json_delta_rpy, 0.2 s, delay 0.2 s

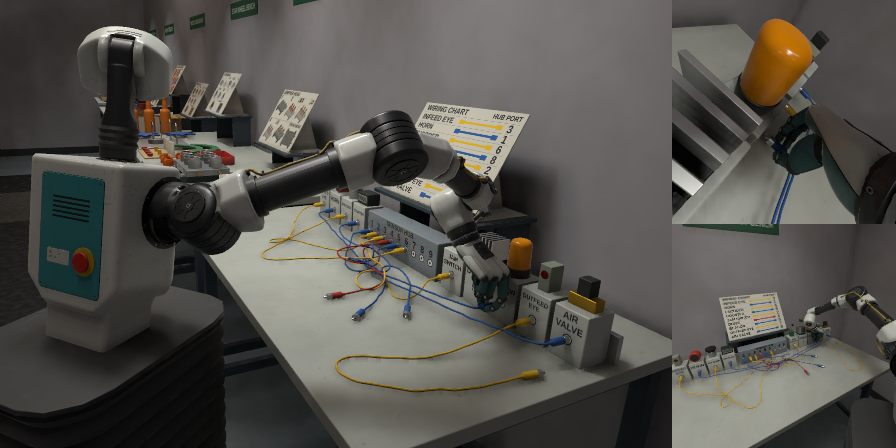R 432 -619 53, 5 -2 -100, -46 -89 0, 10, tips 15 32 124, 23 58 125, 5 54 125, -10 43 56, -22 42 51. Base. Camera -613 -710 522, 88 37 -29, 40 -92 3

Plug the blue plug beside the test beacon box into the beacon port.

{"arm": {"position": {"x": 4.5, "y": -2.7, "z": -0.4}, "grip": 0.00}}
